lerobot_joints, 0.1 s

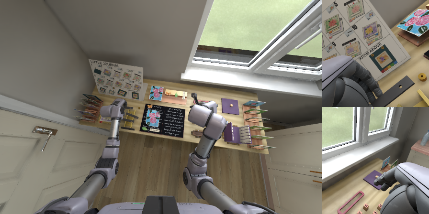R joints 4 -10 138 138 102 -118, 455 -232 1152, 42 8 -90, 18 -98 0, 96, tips 15 -12 123, 26 105 124, 5 106 125, -16 106 122, -40 102 103. L joints 10 7 80 14 -52 -13, 542 303 895, 3 0 -100, -99 15 -3, 15, tips 15 -31 124, 22 -62 125, 5 -61 125, -11 -40 59, -27 -38 54. Torso joints 715. Base. Camera 216 0 1722, 37 0 -93, 1 -100 0
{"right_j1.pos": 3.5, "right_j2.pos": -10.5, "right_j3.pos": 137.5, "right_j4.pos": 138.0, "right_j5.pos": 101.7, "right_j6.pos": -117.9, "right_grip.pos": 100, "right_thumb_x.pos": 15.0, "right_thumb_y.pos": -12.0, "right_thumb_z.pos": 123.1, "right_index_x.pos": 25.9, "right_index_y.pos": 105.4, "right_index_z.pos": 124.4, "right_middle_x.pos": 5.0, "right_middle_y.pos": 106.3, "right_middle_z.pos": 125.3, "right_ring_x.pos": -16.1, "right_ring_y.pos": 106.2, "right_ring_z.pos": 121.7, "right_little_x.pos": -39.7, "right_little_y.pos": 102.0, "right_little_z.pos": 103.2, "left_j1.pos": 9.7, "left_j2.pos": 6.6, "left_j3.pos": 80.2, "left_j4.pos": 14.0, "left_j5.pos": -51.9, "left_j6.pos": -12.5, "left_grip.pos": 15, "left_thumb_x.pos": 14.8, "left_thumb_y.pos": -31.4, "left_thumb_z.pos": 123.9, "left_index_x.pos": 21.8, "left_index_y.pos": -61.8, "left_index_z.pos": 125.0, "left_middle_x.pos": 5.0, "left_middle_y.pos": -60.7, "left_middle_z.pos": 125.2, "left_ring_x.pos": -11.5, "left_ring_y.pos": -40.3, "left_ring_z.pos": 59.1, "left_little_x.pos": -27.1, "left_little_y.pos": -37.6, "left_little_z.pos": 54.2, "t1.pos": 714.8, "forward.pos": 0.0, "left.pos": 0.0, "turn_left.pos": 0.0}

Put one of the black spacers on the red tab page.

{"right_j1.pos": 3.5, "right_j2.pos": -10.5, "right_j3.pos": 137.5, "right_j4.pos": 137.9, "right_j5.pos": 101.6, "right_j6.pos": -118.0, "right_grip.pos": 100, "right_thumb_x.pos": 15.0, "right_thumb_y.pos": -12.0, "right_thumb_z.pos": 123.1, "right_index_x.pos": 25.9, "right_index_y.pos": 105.4, "right_index_z.pos": 124.4, "right_middle_x.pos": 5.0, "right_middle_y.pos": 106.3, "right_middle_z.pos": 125.3, "right_ring_x.pos": -16.1, "right_ring_y.pos": 106.2, "right_ring_z.pos": 121.8, "right_little_x.pos": -39.7, "right_little_y.pos": 102.0, "right_little_z.pos": 103.2, "left_j1.pos": 10.7, "left_j2.pos": 13.3, "left_j3.pos": 78.6, "left_j4.pos": 22.5, "left_j5.pos": -51.8, "left_j6.pos": -15.5, "left_grip.pos": 0, "left_thumb_x.pos": 16.0, "left_thumb_y.pos": -40.7, "left_thumb_z.pos": 121.2, "left_index_x.pos": 21.9, "left_index_y.pos": -57.6, "left_index_z.pos": 123.9, "left_middle_x.pos": 5.0, "left_middle_y.pos": -56.3, "left_middle_z.pos": 123.4, "left_ring_x.pos": -11.4, "left_ring_y.pos": -40.8, "left_ring_z.pos": 58.1, "left_little_x.pos": -27.1, "left_little_y.pos": -38.1, "left_little_z.pos": 53.4, "t1.pos": 714.8, "forward.pos": 0.0, "left.pos": 0.1, "turn_left.pos": 0.0}
